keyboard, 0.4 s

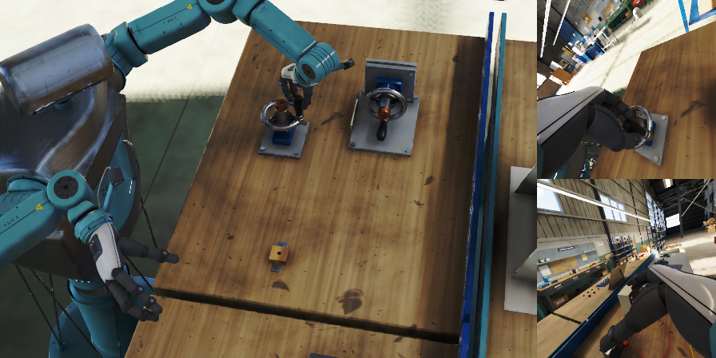R -243 1067 724, 84 49 -21, -14 -18 -97, 96, tips 15 -12 123, 21 106 124, 4 106 125. L -18 1347 1437, 0 100 0, 60 0 -80, 29, tips 15 -25 124, 24 -68 126, 6 -69 125. Base. Camera 1507, -5 75 66, 100 7 0

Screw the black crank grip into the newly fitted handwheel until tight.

L> r1 q5
